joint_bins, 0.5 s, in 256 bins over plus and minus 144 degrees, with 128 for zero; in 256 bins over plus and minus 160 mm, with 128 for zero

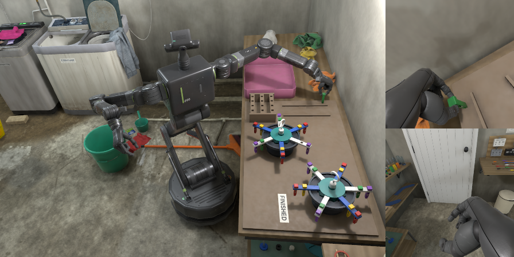R joints 109 127 -85 136 87 -58 67, 301 -435 271, 44 48 -76, 75 -66 1, 23, tips 14 20 124, 15 74 125, 7 43 74, -10 41 66, -21 40 60. L joints 82 100 -95 72 69 -48 48, 287 797 89, 0 0 -100, -45 -90 0, 7, tips 15 -30 125, 16 -59 125, 6 -43 73, -10 -40 65, -21 -39 59. Torso joints 291. Base. Camera 1473 -544 1352, -71 26 -66, 43 89 -12

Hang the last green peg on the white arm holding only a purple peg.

128 128 128 128 128 128 128 63 128 128 128 128 128 128 128 128 128 128 128 128 128 128 128 130 130 133 132 129 123 121 0 128 126 128 128 130 127 128 128 125 128 128 125 128 127 126 128 128 128 128
